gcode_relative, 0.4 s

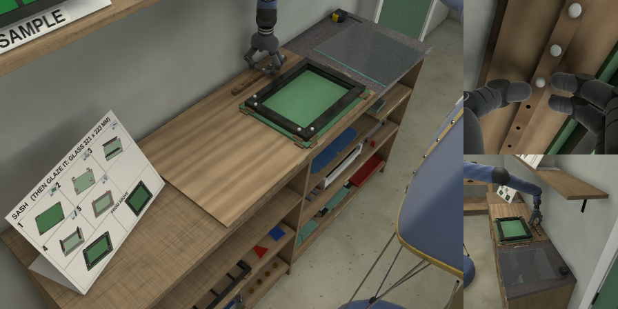R 865 -499 36, 0 0 -100, -98 -18 0, 21, tips 0 -23 158, 15 20 160, -15 21 160. Base. Camera 163 823 1124, 37 -58 -73, -84 -54 0

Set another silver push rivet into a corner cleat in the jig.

G91 G1 X0.2 Y-1.2 Z-0.2 A0.0 B0.0 C0.0 S14.7
M100 (thumb) 0.0 5.1 -0.9
M100 (index) 0.0 -4.9 -0.3
M100 (middle) 0.0 -5.0 0.1
